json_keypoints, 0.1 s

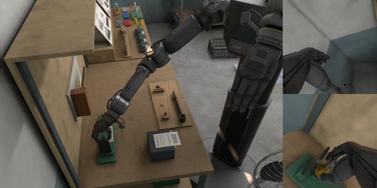R 664 -368 97, 2 4 -100, 81 -58 0, 31, tips 13 17 105, 20 61 106, 5 61 105, -9 34 54, -19 33 47. L 564 111 574, 0 0 -100, -100 0 0, 81, tips 13 10 103, 18 -89 104, 3 -90 105, -11 -90 102, -24 -88 86. Base. Camera 1010 213 941, -54 -51 -67, -66 75 -4
{"right": {"points": [661.4, -372.3, 216.4, 643.6, -353.2, 96.6, 685.2, -382.9, 96.5], "thumb": [12.8, 17.4, 104.5], "index": [20.0, 61.3, 105.8], "middle": [5.0, 61.1, 105.5], "ring": [-8.6, 33.7, 53.7], "little": [-18.5, 33.1, 47.2]}, "left": {"points": [563.9, 110.5, 694.1, 513.3, 110.6, 574.2, 613.9, 110.6, 574.0], "thumb": [12.7, 10.3, 103.3], "index": [17.7, -89.0, 104.3], "middle": [3.3, -89.5, 105.2], "ring": [-10.5, -90.1, 102.1], "little": [-23.6, -87.9, 85.7]}, "base": [0.0, 0.0, 0.000]}

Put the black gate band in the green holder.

{"right": {"points": [661.7, -373.0, 232.6, 643.8, -353.7, 112.7, 685.7, -383.6, 112.7], "thumb": [13.0, 17.6, 104.5], "index": [19.9, 61.4, 105.7], "middle": [5.0, 61.2, 105.4], "ring": [-8.6, 33.7, 54.6], "little": [-18.2, 33.1, 47.9]}, "left": {"points": [563.8, 110.5, 694.0, 513.4, 110.5, 574.1, 614.0, 110.5, 574.0]}}
